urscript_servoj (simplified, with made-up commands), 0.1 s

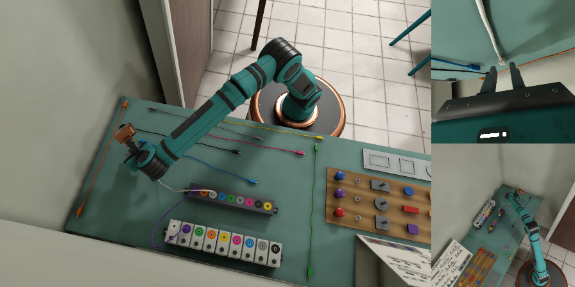R joints 16 31 78 -51 68 97, 898 -411 30, -5 -74 -67, 100 -7 0, 28. Camera 1042 87 1002, -35 -23 -91, -59 81 2
servoj([0.2822, 0.5472, 1.3599, -0.8971, 1.1903, 1.6976])
rq_move(191)

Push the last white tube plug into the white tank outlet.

servoj([0.2695, 0.5551, 1.3920, -0.9809, 1.1864, 1.7691])
